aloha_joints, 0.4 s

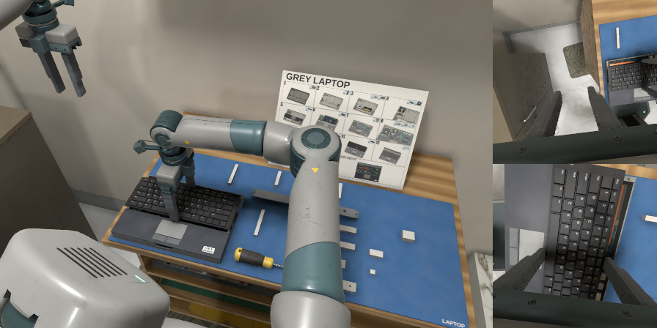R joints 95 9 -94 91 -85 86 2, 582 57 879, 0 0 -100, 98 -18 0, 111. L joints 125 33 -112 60 116 -103 14, 700 337 1153, 0 0 -100, -19 -98 0, 50. Torso joints 608. Base. Camera -56 -180 1696, 69 6 -72, 8 -100 0
[2.176, 0.572, -1.948, 1.053, 2.019, -1.794, 0.241, 0.39, 1.662, 0.156, -1.649, 1.591, -1.486, 1.500, 0.042, 0.87, 0.608, 0.000, 0.000, 0.000]

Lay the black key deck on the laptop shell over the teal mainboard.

[2.176, 0.572, -1.948, 1.054, 2.019, -1.793, 0.242, 0.39, 1.650, 0.157, -1.656, 1.593, -1.497, 1.491, 0.043, 0.81, 0.608, 0.000, 0.000, 0.000]
